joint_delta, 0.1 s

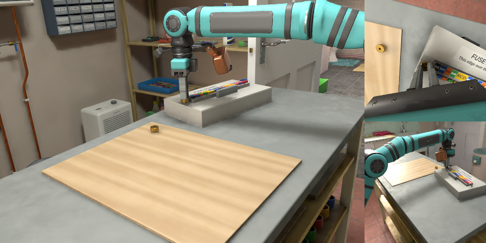R joints -14 31 58 0 90 165, 933 219 86, 0 0 -100, 49 -87 0, 13. Base. Camera 236 954 377, 65 -67 -35, -73 -68 -6

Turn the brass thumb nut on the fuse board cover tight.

R500500501500499502500 B500500500
